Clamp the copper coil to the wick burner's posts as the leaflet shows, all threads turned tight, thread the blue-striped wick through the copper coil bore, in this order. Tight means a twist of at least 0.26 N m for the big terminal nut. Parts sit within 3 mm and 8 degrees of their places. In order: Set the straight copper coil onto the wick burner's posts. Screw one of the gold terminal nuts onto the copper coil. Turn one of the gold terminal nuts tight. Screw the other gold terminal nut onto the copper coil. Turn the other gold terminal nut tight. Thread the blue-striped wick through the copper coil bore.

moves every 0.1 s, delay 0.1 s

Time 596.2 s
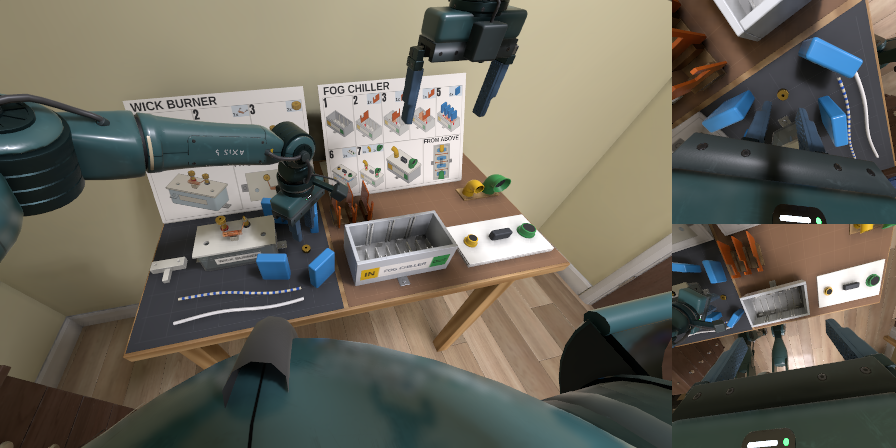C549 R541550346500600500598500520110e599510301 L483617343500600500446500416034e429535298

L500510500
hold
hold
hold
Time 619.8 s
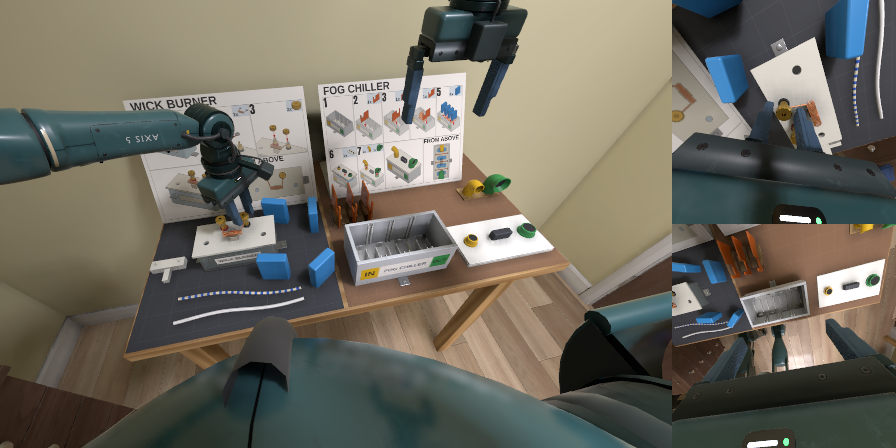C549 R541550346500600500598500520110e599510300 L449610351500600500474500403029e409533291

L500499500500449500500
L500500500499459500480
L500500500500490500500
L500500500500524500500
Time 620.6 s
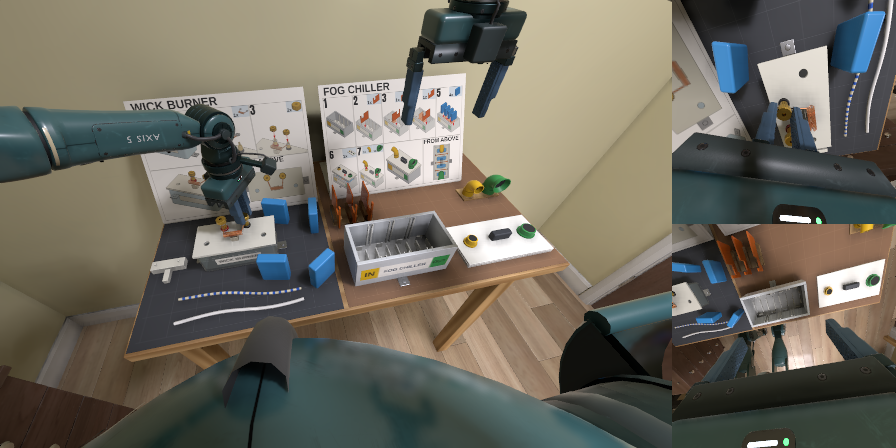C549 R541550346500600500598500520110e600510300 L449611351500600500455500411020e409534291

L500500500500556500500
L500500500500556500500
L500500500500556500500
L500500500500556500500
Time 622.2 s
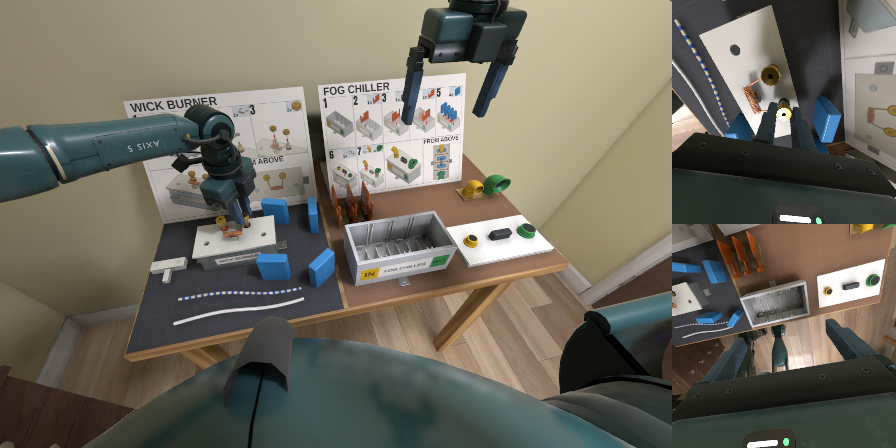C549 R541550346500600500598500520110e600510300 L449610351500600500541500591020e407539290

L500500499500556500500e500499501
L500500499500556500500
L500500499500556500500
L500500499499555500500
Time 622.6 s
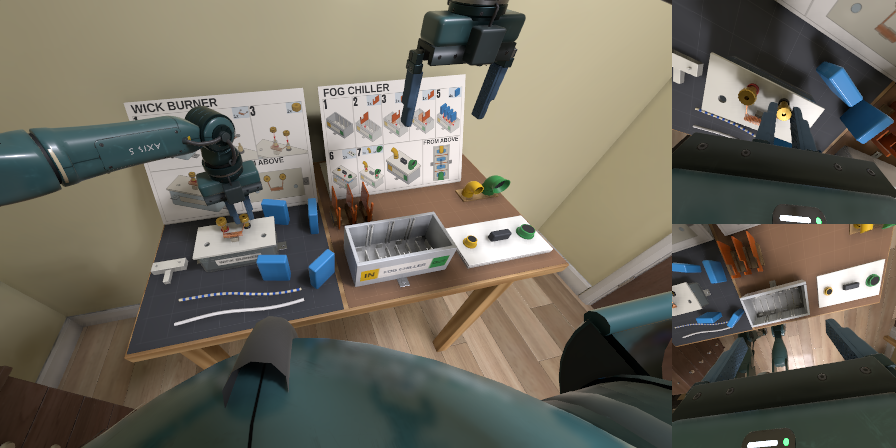C549 R541551346500600500598500520110e600511300 L449611351500600501597500524020e407541290

L500500499499551500500
L500500499500544500500
L500500499500528500500
hold
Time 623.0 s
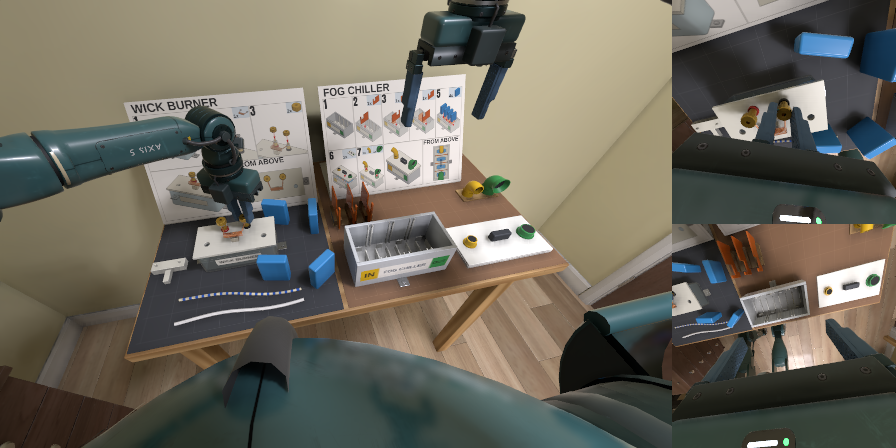C549 R541551346500600500598500520110e600511300 L449611351500600500594500467020e407541290

hold
hold
L500500499500482500510
L500500499500463500509
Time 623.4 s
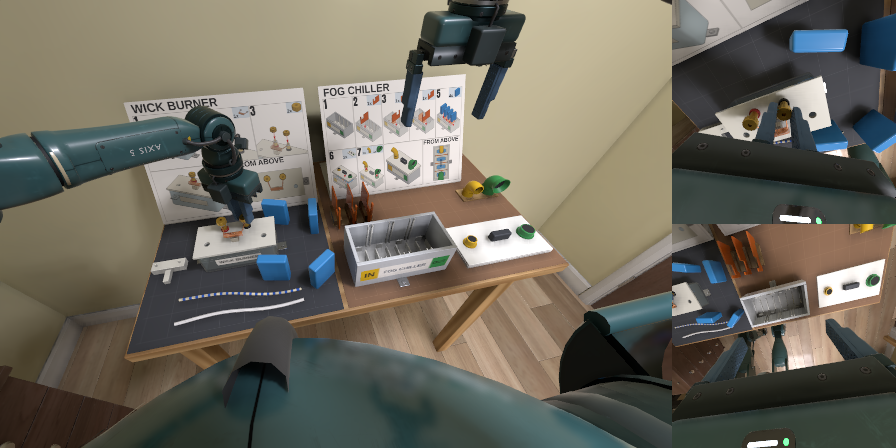C549 R541551346500600500598500520110e600511300 L449611351500600500596500470020e406541290

L500500499499451500500
L500500500500447500500
L500500501500444500500e501495502
L500500501500444500500
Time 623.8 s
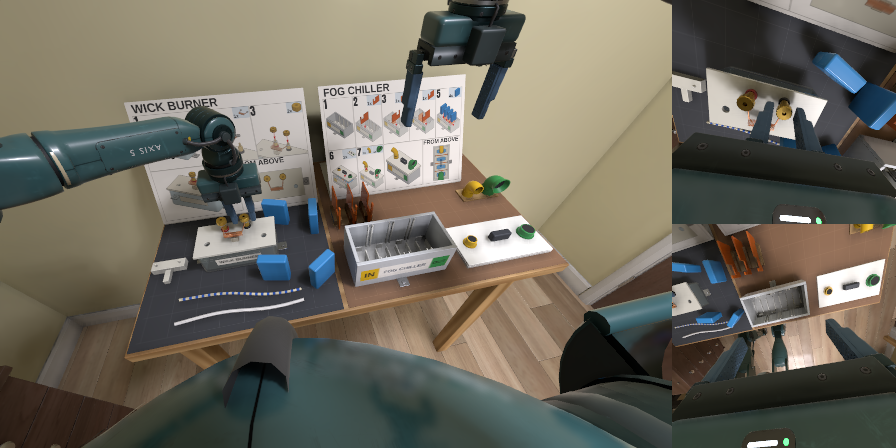C549 R541551346500600500598500520110e600511300 L449611351500600500590500543029e407541290

L500499500500444500500
L500500500500444500500
L500500500500444500500
L500500500500445500500
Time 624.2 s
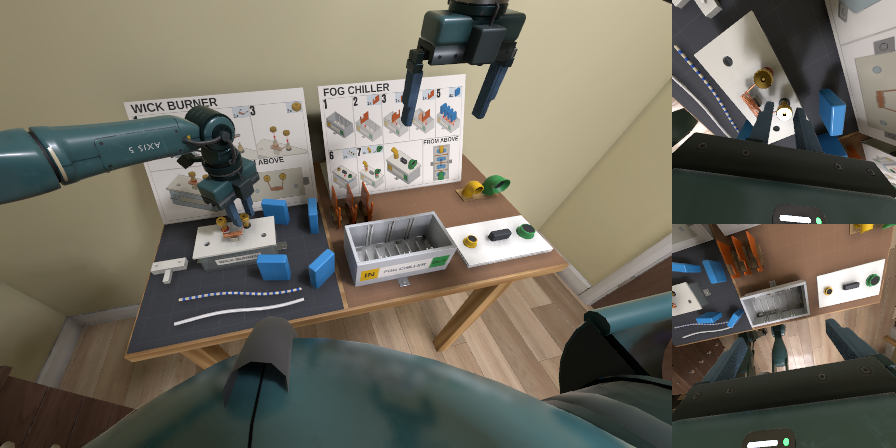C549 R541551346500600500598500520110e600510300 L449611351500600500541500591029e407540290

L500499500500445500500
L500499500500444500500e501494500
L500500500500444501500
L500500500500444501500
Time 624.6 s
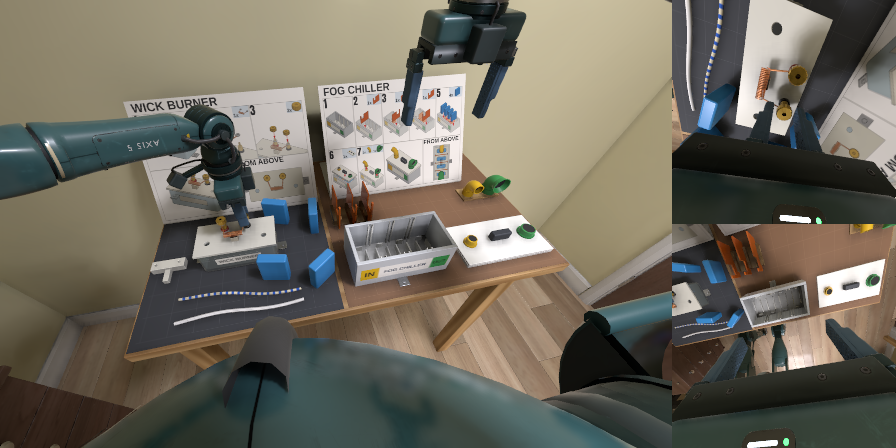C549 R541550346500600500598500520110e599510300 L449610351500600500454500589029e407537291

L500500500500444500500
L500500500500444500500
L500500500500444500500
L501500500500445500500
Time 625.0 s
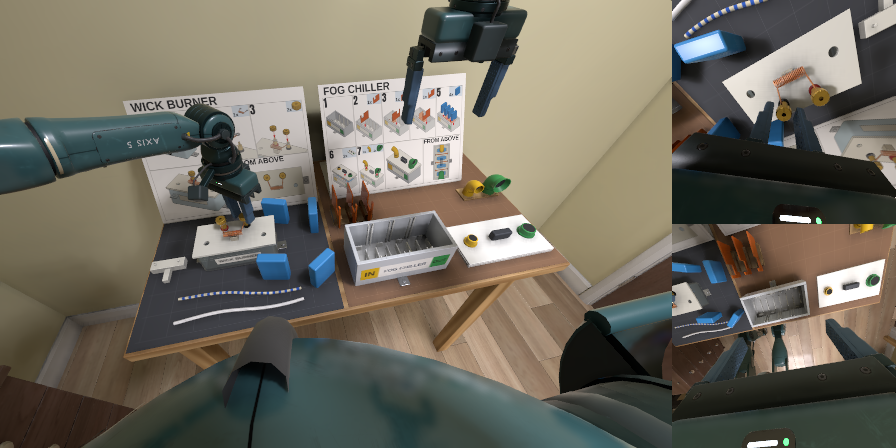C549 R541550346500600500598500520110e599510300 L449610351500600500404500529029e408536291

L500500500500445500500
L500500500500444500500e502495501
L500500500500444500500
L500500500500444501500
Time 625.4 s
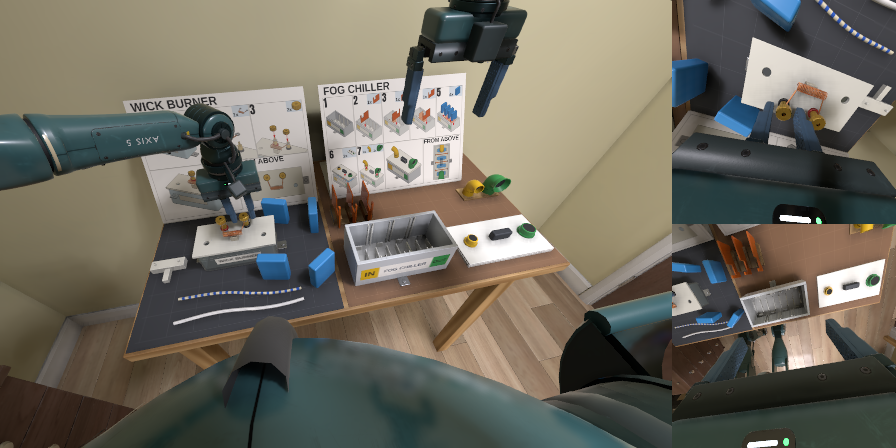C549 R541550346500600500598500520110e599510300 L449610351500600500413500451029e408535291

L500500500500444501500
L500500500500445500500
L500500500500445500500
L500500500500445500500e503493501
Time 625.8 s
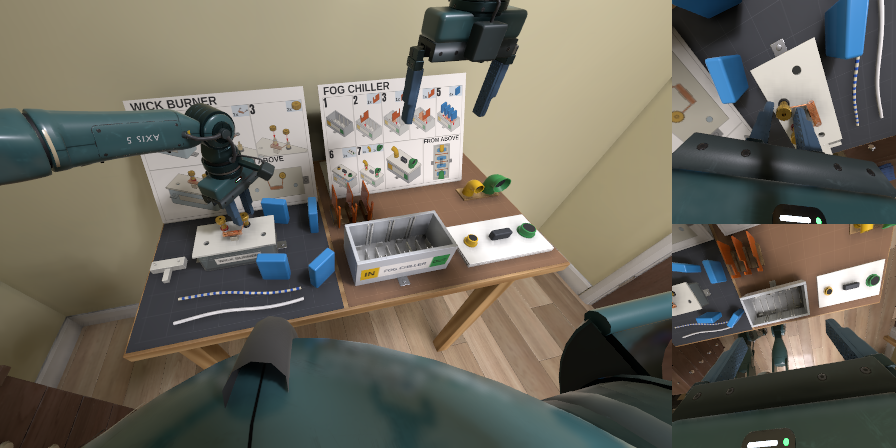C549 R541550346500600500598500520110e599510300 L449610351500600500464500407029e409534291

L500500500500448500500
L500499500500458500481
L500500500500490500500
L500500500500523500500
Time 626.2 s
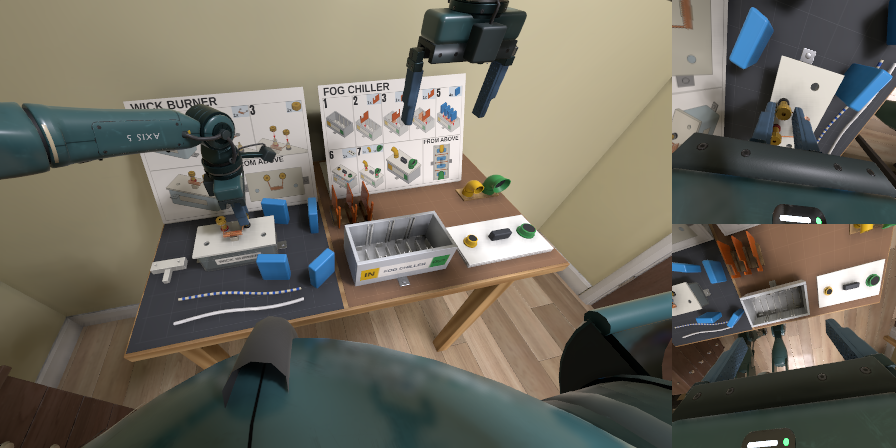C549 R541550346500600500598500520110e600510300 L449610351500600500525500403020e410532291

L500500500500544500500
L500500500500551500500
L500500500500554500500
L500500500500554500500
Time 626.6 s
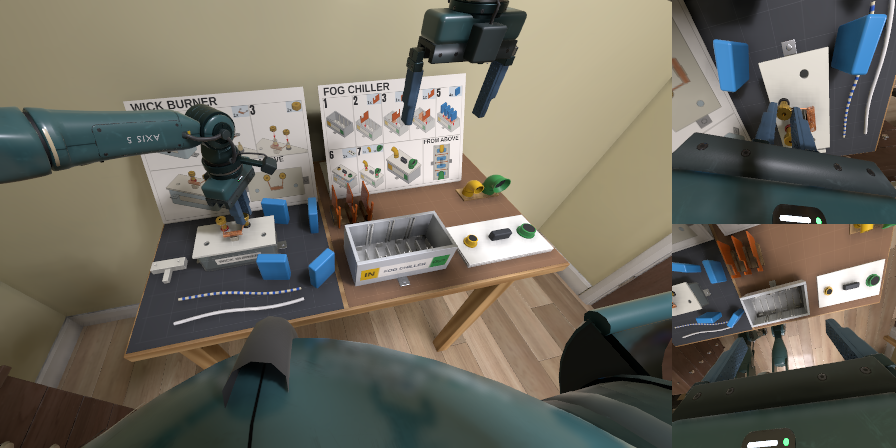C549 R541550346500600500598500520110e600510300 L449610351500600500458500409020e409534291

L500500500500554500500
L500500500500553500500
L500500500500553500500
L500500500500554500500
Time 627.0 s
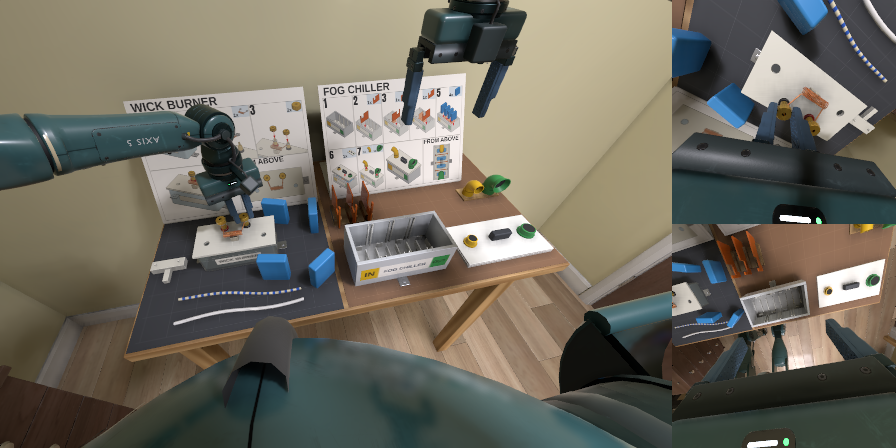C549 R541550346500600500598500520110e600510300 L449610351500600500407500464020e408536291

L500500500500554500500
L500500500499554500500e501500500
L500500500499554500500
L500500500500554500500
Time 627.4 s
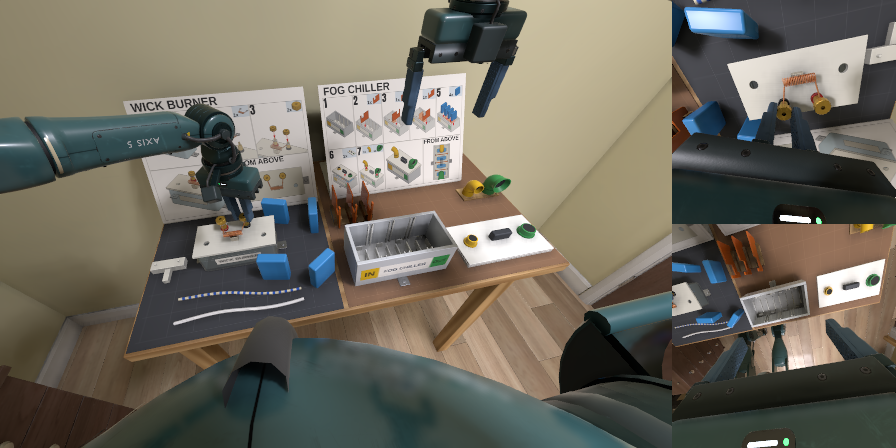C549 R541550346500600500598500520110e599510300 L449610351500600500408500540020e408536291

L500500500500553499500
L500500500500553499500
L500500500500554500500
L500500500500554500500
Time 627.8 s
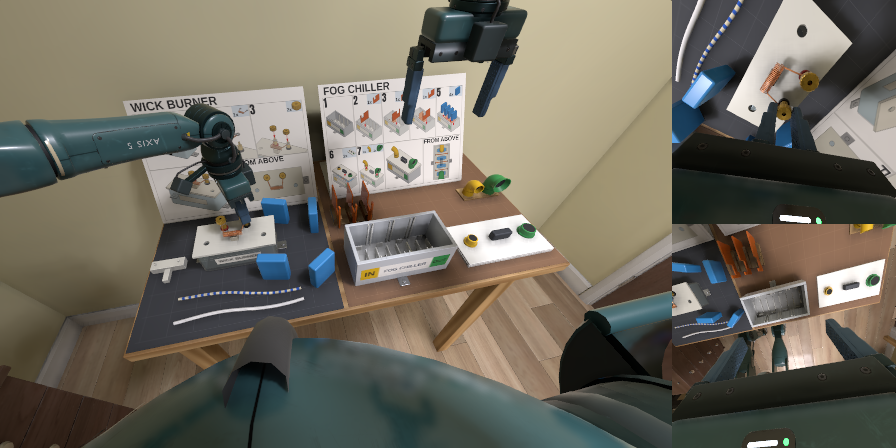C549 R541550346500600500598500520110e599510300 L449610351500600500462500592020e407538291

L500500500500554500500
L500500500500553500500
L500500500500553499500
L500500500500554499500e500499500
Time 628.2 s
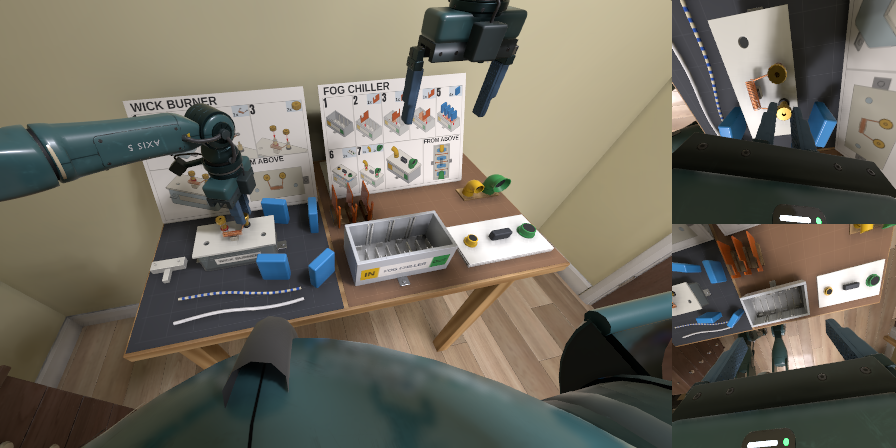C549 R541550346500600500598500520110e599510300 L449610351500600500527500596020e407539291

L500500500500554500500
L500500500500554501500
L501500499500551500500
L500500499500544500500
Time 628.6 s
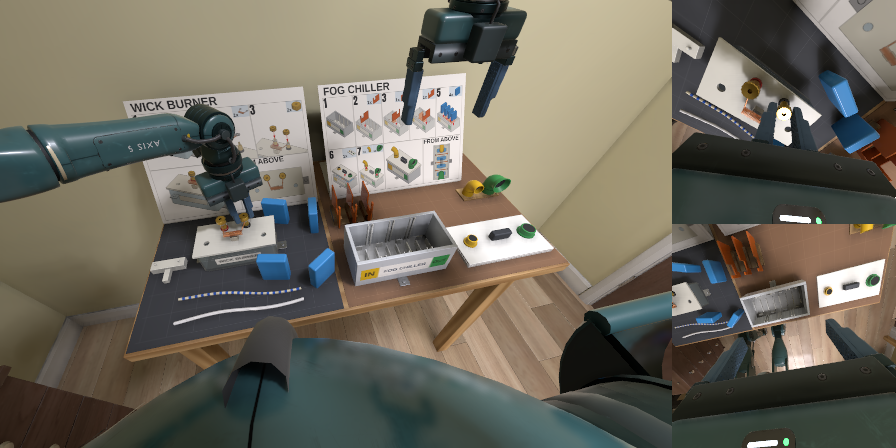C549 R541550346500600500598500520110e599510300 L449610351500600500590500544020e407540290

L500500500500527500500
hold
hold
hold
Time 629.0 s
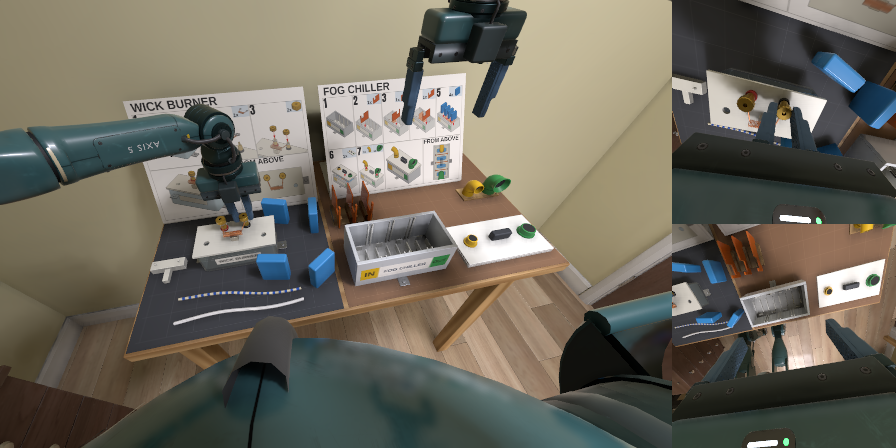C549 R541550346500600500598500520110e600510300 L449610351500600500598500522020e407540290

hold
L500500500500517500500
L500500500500533500500
L500500500500541500500
L500500500500539500500
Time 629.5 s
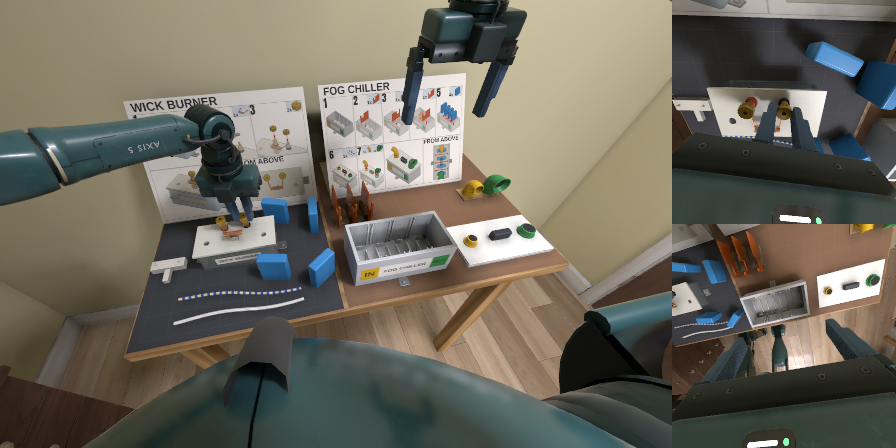C549 R541550346500600500598500520110e600510300 L449610351500600500599500485020e406540290

L500500500500526500500
hold
hold
hold
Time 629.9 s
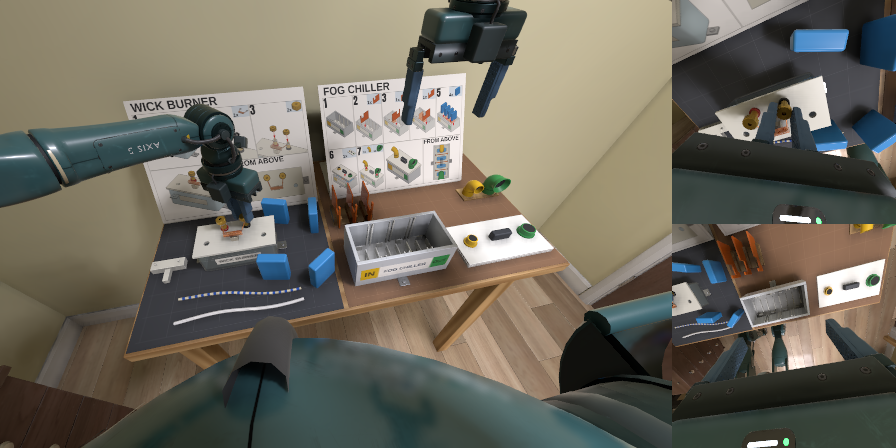C549 R541550346500600500598500520110e600510300 L449610351500600500593500463020e406541290

hold
L500500500500500500512
hold
hold
hold
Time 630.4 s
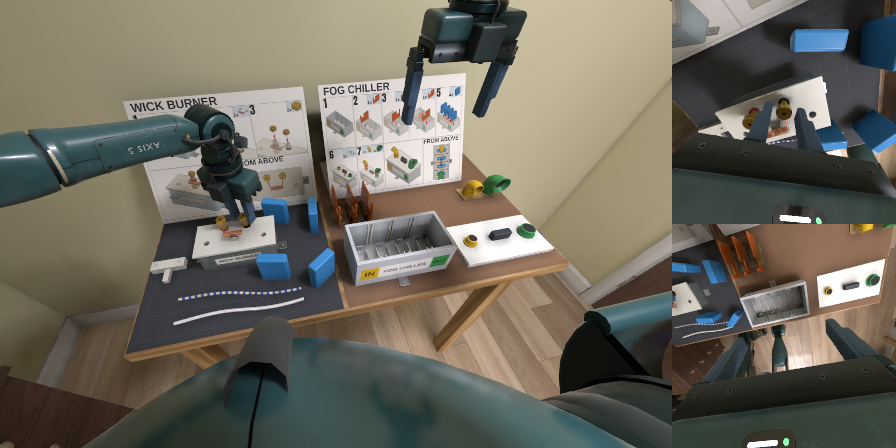C549 R541550346500600500598500520110e599510300 L449610351500600500593500463032e406541290

L500498500
L500495500500499500500
L501489499500493500500
L501484497500485500500
L503481493500475500484
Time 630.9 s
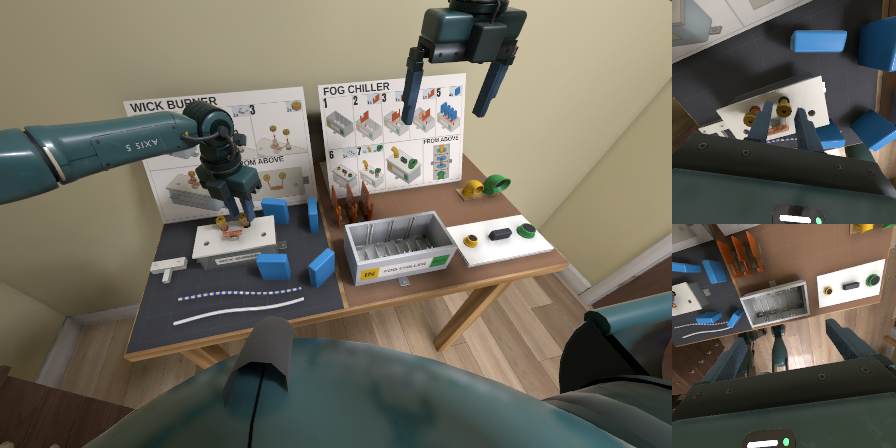C549 R541550346500600500598500520110e600510300 L449607351500600500595500470032e406539290

L506482487500464500500e494484496
L510488479499457500500
L513494472499453500500
L515499467500452500500
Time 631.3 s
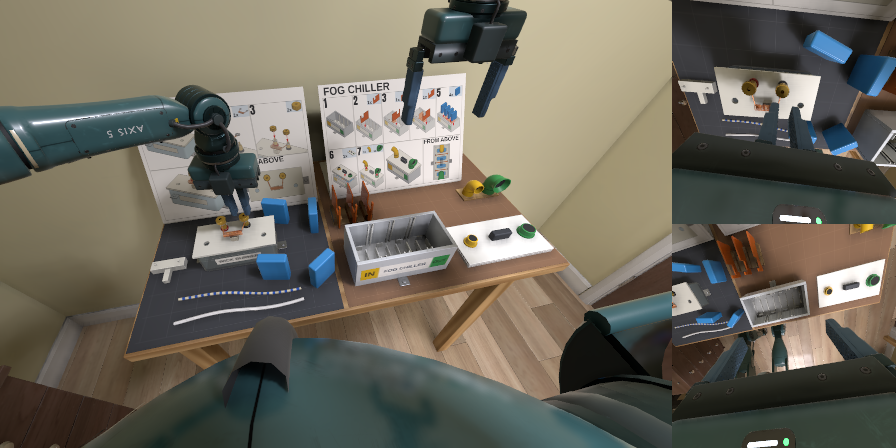C549 R541550346500600500598500520110e599510300 L452601344500600500598500521016e402533288

L515500465500451500500
L515501465500451500500
L515501465499451500500
L515503466499452500500e497494497
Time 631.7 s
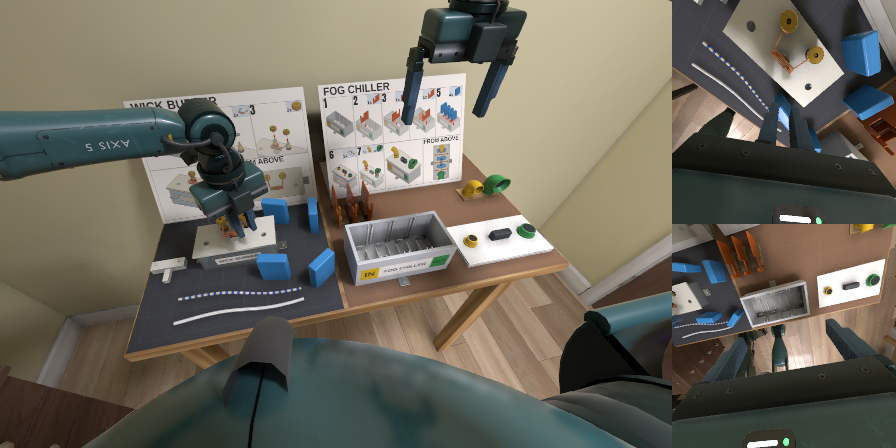C549 R541550346500600500598500520110e600510300 L458601329500600501561500579016e399531285

L514506469500455500500e498496498
L511514474500463500500e500501500
L508525480499472500500e501509502
L505532488499483500500e503514504
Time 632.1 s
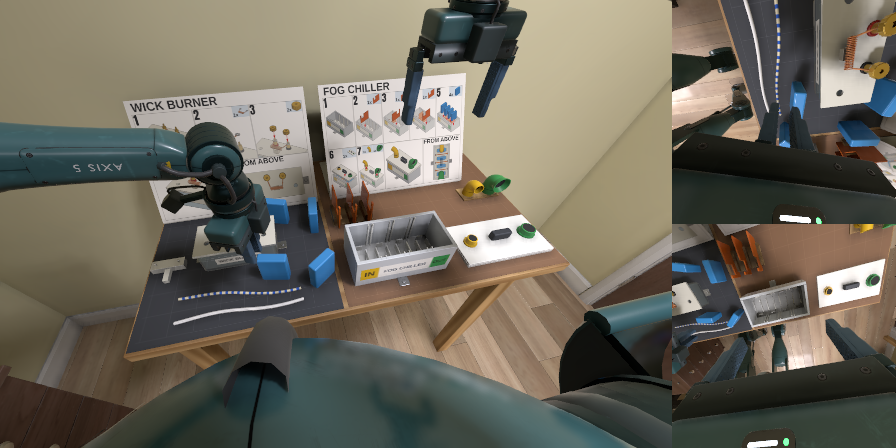C549 R541550346500600500598500520110e599510300 L463605317500600500507500600016e398531285

L503534494500492500500
L501529498
L500520500
L500510500
